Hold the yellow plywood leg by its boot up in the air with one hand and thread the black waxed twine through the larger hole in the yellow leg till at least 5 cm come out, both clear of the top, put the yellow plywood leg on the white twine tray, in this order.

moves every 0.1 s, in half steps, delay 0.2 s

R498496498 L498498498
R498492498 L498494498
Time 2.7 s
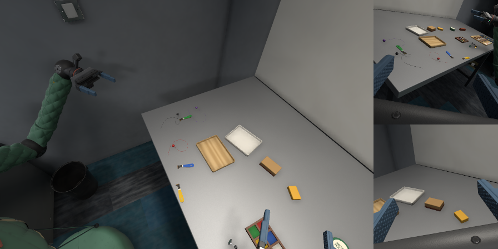C551 R560613270541507591590483461110e483711173 L407620403590514460461490409110e284700373

R496484500e502488502 L496486500e504488500
R496472500e500476502 L496474500e504476500
R496460498e500464502 L496462498e502464500
R498452498e504456500 L498452498e504458502
R498442500e510450500 L498442500e506450506
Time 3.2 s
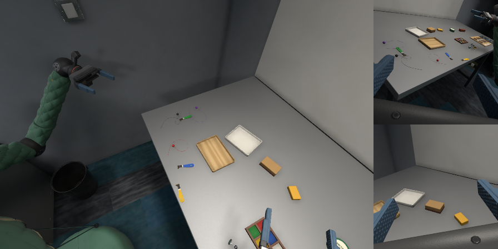C551 R560608270541507591590483461110e483707173 L407616403590514459461489409110e284696373

R498444500e510450502 L498444500e506450506
R498452498e504456502 L496454500e504458502
R498454498e502458500 L496456498e504460500
R496458500e500460500 L498458498e504460498
R496458500e500460502 L498458498e504460500
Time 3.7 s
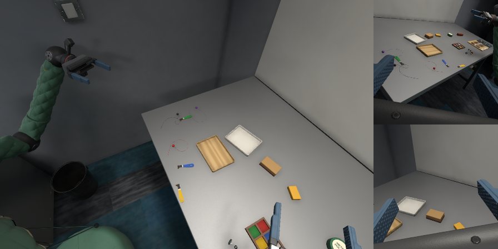C551 R560595270541507591590483461110e485694173 L407603403590514459461489409110e284683374

R496456498e502458502 L498456500e504460500
R498452498e504456502 L496454500e504456502
R498454498e504456502 L496454498e504458500
R496456500e502458502 L496456498e504460500
R496456500e502458502 L498456500e504460500
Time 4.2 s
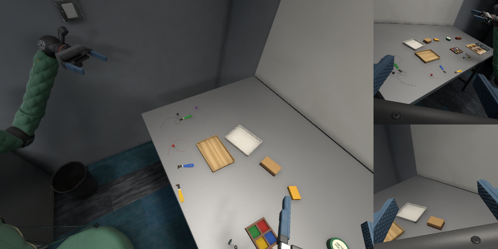C551 R560583270541507591590483461110e484683173 L407590403590514459461489409110e284672374

R498456498e502458502 L498458500e504460500
R498454498e502456502 L498456498e504458500
R496454498e502456502 L496454498e504456500
R496458500e500458502 L496458498e504460498
R496464500e494464502 L496466500e502464494
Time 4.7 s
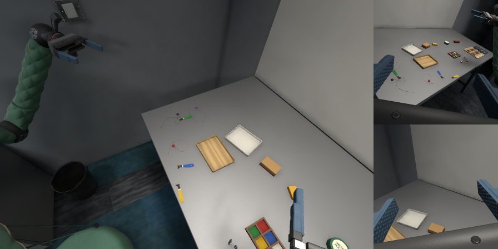C551 R560572270541507591590483461110e484672173 L407579403590514459461489409110e284661374

R498474498e494472502 L498476500e502474494
hold
hold
hold
R496494500
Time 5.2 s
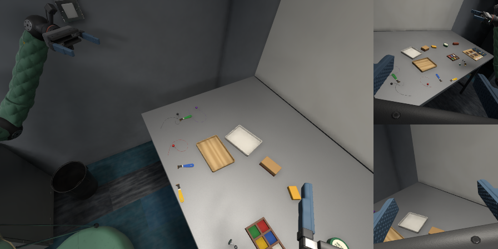C551 R560568270541507591590483461110e483667173 L407576403590514460461489409110e284655373

hold
hold
R492498506498504502500
R488500518496508506496
R478504534494516514500
R469508548492522520492
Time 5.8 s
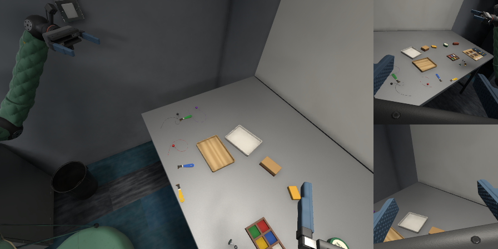C551 R560568271543508590590484459110e483666173 L407575403590514459461489409110e284655373

R463510556490526522500
R463512558488526522496
R463514558488526522500 L496496498
R459514560490528524495
R453518567490528524500
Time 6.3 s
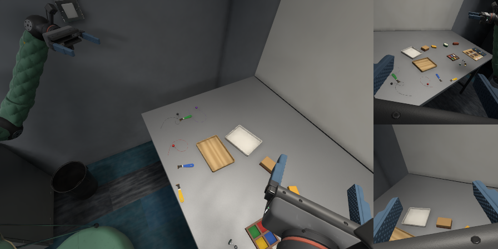C551 R551573287559527576580496440098e494660177 L407576403590514459461489409110e284655373

R449522573488526524495
R445528579488524522500
R443530583490524520495
R443534583492522518500e585414553
R443534583492518518496e596380535
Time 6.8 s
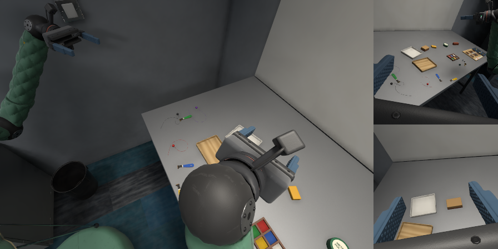C551 R538580307568547557563504422083e513647192 L407575403590514459461489409110e284655373

R449536573492516516500e582386541
R451536567494514516495e549442577
R451540569494514516500e519498608
R447544575494512516500e513500616
R447544577494512514495e519478602
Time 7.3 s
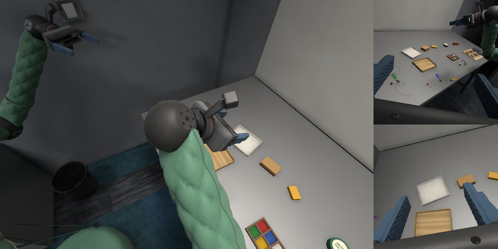C551 R525591327568560542548506412074e529628209 L407575403590514459461489409110e284655373

R445548577494514514500e519470600
R447548573494514512496e519460592
R451546567496512512500e523442578
R455544561496510512495e523436570
R455550565496510512500e515442578
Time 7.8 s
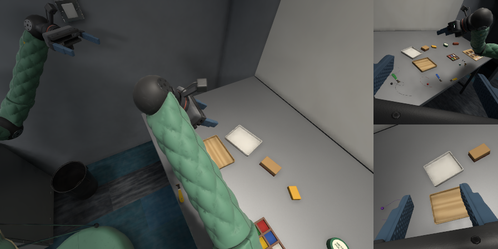C551 R513603346567568530536506407065e535617233 L407575403590514459461489409110e284655373

R451556569496510512496e503458586
R447560573496510512500e491476592
R449560571496510512496e483486594
R449562571496512512500e481484594
R449562569496510512496e481474592
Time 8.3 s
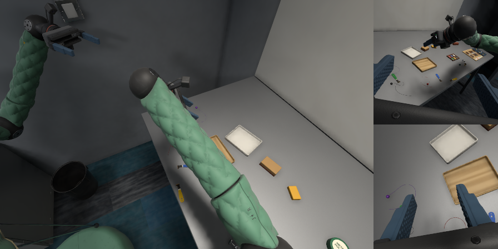C551 R501619364562576520525505403052e535606255 L407575403590514459461489409110e284655373

R449564569496510512500e481462592
R451566567496510512496e479458590
R451568569496510512500e473458594
R453566565496510510497e469462590 L498498498
R457562560498510510500e467462584
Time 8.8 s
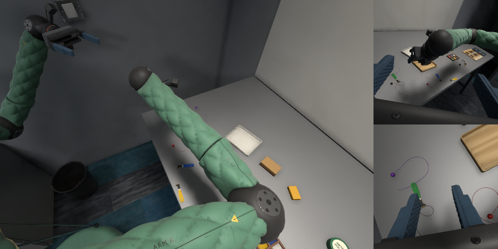C551 R488637383556582510515502401044e530596278 L407575403590514459461489409110e284655373

R463550550498508508500e465482572
R476534536498504506500e471506548
R484522520500502504500e478516532
R492508508
hold
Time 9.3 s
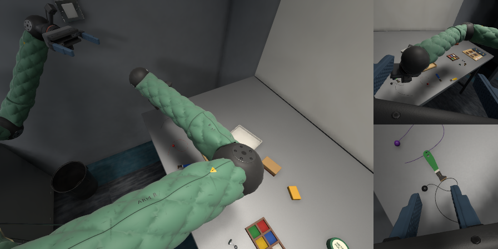C551 R479652397551586503507500400041e524592292 L407576403590514459461489409110e284655373

R500496498
hold
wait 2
R500494496
hold
hold
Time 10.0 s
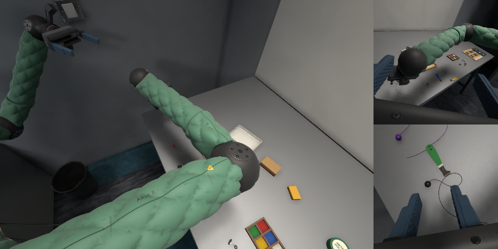C551 R478652397551586504507500400041e523592293 L407576403590514459461489409110e284655373

R500496498
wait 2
R504512498500502500472
R506530500500504500500
R506544500500504500500
R506548500500504500500
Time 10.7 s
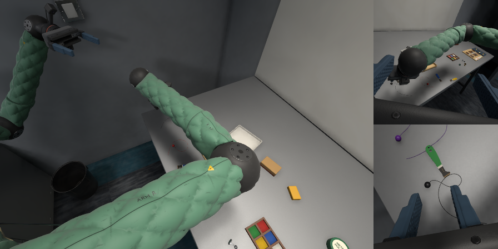C551 R479654397551586503506500400022e523594292 L407575403590514459461489409110e284655373

R506544500
R502530500
R500518498
R500508496
R500504498
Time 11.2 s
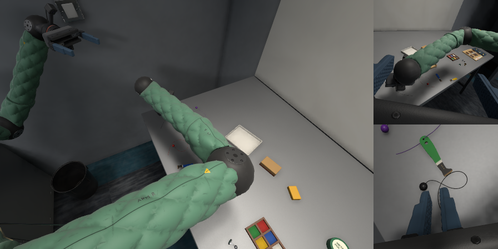C551 R480665398551586502504500400013e522599292 L407576403590514459461489409110e284655373

hold
hold
R500504498500500502497
hold
hold
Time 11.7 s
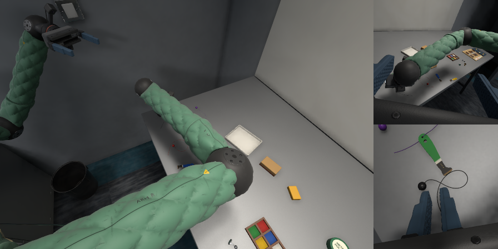C551 R480665398551586502504500400013e522599292 L407576403590514459461489409110e284655373

hold
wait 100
R500502498500500500497
hold
hold
R500502496500500500497
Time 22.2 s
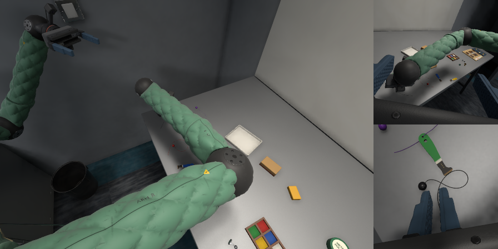C551 R480665398551586502504500400008e521599292 L407576403590514459461489409110e284655373

hold
R500502496500500500497
hold
hold
hold
